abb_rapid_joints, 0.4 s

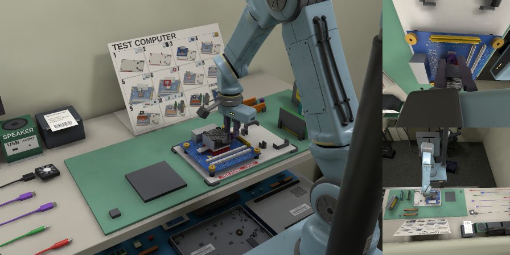R joints -6 21 -12 120 -5 46 54, 472 -27 74, 0 0 -100, -97 -24 0, 21. Torso joints 465. Base. Camera -257 564 625, 73 -46 -50, -55 -84 -2
MoveAbsJ [-6.5,21.0,-12.4,120.3,-5.2,45.8,53.9], vmax, fine, tool0;
g_MoveTo 20.8;
Set_torso [465.3];
Set_base [0.0,0.0,0.0];

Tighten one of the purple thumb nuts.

MoveAbsJ [2.8,19.8,0.1,121.6,-11.9,44.8,11.1], vmax, fine, tool0;
